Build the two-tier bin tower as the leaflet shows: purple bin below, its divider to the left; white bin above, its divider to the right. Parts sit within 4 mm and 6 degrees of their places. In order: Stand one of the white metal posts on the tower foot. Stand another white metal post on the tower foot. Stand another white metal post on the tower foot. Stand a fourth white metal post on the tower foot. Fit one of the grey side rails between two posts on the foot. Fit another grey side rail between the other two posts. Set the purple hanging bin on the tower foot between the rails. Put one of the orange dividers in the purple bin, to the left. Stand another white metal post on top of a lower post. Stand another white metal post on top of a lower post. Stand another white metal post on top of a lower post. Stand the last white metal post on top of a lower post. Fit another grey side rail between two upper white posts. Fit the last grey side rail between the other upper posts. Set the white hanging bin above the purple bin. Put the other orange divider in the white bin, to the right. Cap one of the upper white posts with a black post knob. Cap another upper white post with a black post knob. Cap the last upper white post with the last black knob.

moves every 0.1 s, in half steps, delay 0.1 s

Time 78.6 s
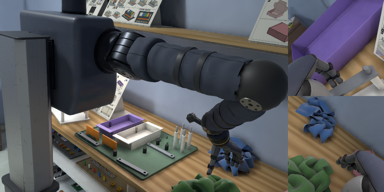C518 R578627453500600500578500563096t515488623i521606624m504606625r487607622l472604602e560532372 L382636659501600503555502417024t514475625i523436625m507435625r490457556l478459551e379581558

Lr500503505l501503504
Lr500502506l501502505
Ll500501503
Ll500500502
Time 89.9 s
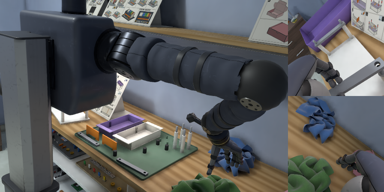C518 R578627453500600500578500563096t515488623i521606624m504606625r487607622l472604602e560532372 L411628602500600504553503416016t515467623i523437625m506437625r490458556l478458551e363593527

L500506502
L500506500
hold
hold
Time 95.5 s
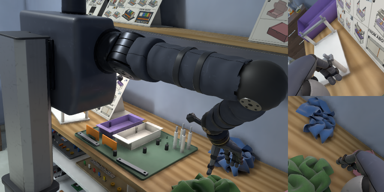C518 R578627453500600500578500563096t515488623i521606624m504606625r487607622l472604602e560532372 L453635595499600501567501426032t515477625i524430625m506430625r490459566l478461560e403606536

L604518483500490498500
L602520483500490498500
L600520483498490498500
L582528485498490498500
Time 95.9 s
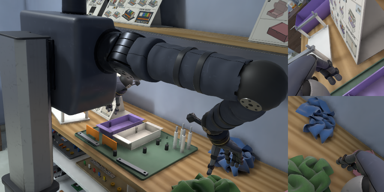C518 R579627453500600500578500563096t515488623i521606624m504606625r487607622l472604602e560532372 L475639592500600500573500431032t515477625i524430625m506430625r490459566l478461560e425606535

L558536489500492500500
L530528494
L510510498
hold
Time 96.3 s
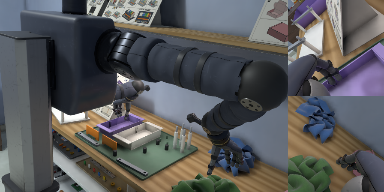C518 R579627453500600500578500563096t515488623i521606624m504606625r487607622l472604602e560532372 L484644590499600500575501434032t515477625i524430625m506430625r490459566l478461560e433605534

hold
Li500499501
Lt500505501i500493501m500498501
Lt500522501i500474498m500485500r500502508l501501503
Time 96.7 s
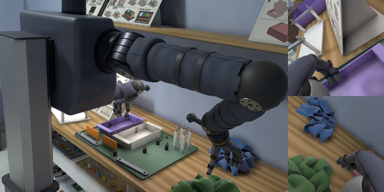C518 R579627453500600500578500563096t515488623i521606624m504606625r487607622l472604602e560532372 L484644590500600500575500434034t515477625i524428626m506429625r490459566l478461560e433605533

Lt500541495i498455490m500465496r497483537l500496524
Lt500550483i497451482m498450486r495444548l495467544
Lt500538482m498457484r497420531l490426530
Lt499521486i498483489r498427502l490420500
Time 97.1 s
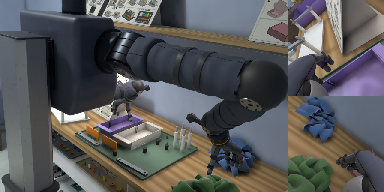C518 R578627453500600500578500563096t515488623i521606624m504606625r487607622l472604602e560532372 L483644590500600500575500434096t515529614i522376611m505380615r486411616l473430605e433605533

Lt500508493m499489493r502460489l495450483
Lr502484492l501484487
L500502500t501498501i500502502m500503502r501499501l503501501
L500522500t501489508i500511509m500510508r500508508l503501502
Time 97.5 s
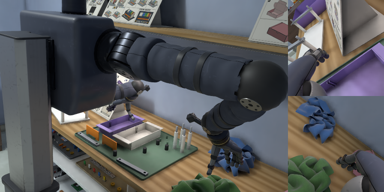C518 R579627453500600500578500563096t515488623i521606624m504606625r487607622l472604602e560532372 L483644590500600500575500434096t515536607i521371607m504370609r488371606l470380589e433605533

L500548500t500494505i500501501m500501500r500505504l501500500
L498556500t500500501i500501501m500501501r500501501l501501501e498502496
L498548500t500499501i500504504m500504504r500503502l500502502
L500528502i500504504m500504504
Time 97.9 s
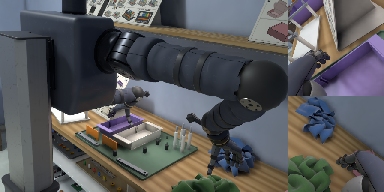C518 R579627453500600500578500563096t515488623i521606624m504606625r487607622l472604602e560532372 L483655590499600500575501434096t515531612i521375612m504375613r487376611l472383592e433605532

L500510500t500496502i500506504m500505504
L500500500t500497502i500503502
hold
hold
